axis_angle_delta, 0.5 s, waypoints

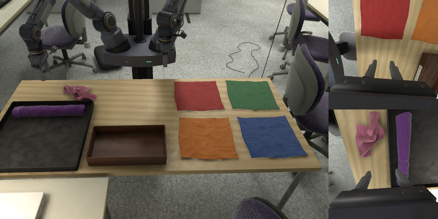R 458 -463 183, 0 0 -100, 100 -1 0, 70. L 441 146 232, 0 0 -100, 100 0 0, 37. Base. Camera 1567 88 927, -74 4 -67, 4 100 1

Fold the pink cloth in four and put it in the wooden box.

right position: 0.0 0.0 0.0; rotation: 0.35 -0.94 0.05 0.9
left position: -0.8 -4.4 -1.3; rotation: 0.21 0.97 -0.14 0.2
base: 0.0 0.0 0.0
